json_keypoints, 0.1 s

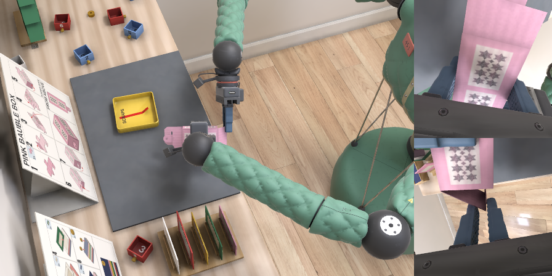R 768 45 102, 20 68 -70, 0 -72 -69, 13. L 854 49 97, -19 -68 -71, -19 -68 70, 56. Base. Camera 1112 1063 1534, -16 -57 -81, -96 29 -1
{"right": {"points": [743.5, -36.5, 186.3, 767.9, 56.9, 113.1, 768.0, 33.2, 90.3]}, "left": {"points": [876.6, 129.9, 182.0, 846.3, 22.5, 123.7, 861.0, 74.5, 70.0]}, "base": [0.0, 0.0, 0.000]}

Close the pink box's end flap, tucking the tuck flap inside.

{"right": {"points": [747.8, -39.1, 184.9, 770.5, 54.4, 111.3, 773.3, 30.6, 89.2]}, "left": {"points": [876.8, 130.1, 182.0, 847.2, 25.3, 121.0, 860.4, 72.1, 72.7]}}
